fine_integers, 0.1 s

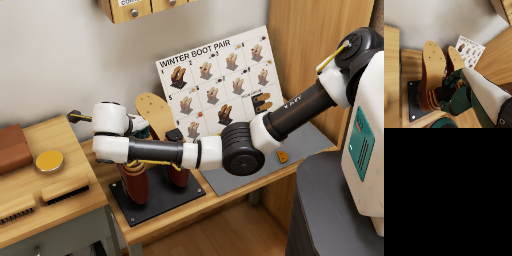R 523 -357 987, 0 0 -100, -31 -95 0, 41, tips 14 18 124, 24 74 125, 6 74 125, -10 41 61, -21 40 55. Base. Camera 368 581 1912, -1 -73 -68, -100 6 -4
52252,-35741,98749,-31013,4921,35,4093,1427,1782,12410,2407,7364,12520,624,7387,12496,-975,4088,6095,-2100,4030,5507,0,0,0

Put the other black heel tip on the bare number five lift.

52246,-35683,98257,-31012,4931,29,2592,1525,2328,12389,2392,7146,12542,641,7267,12528,-985,4104,6059,-2059,4029,5511,-1,-1,-3
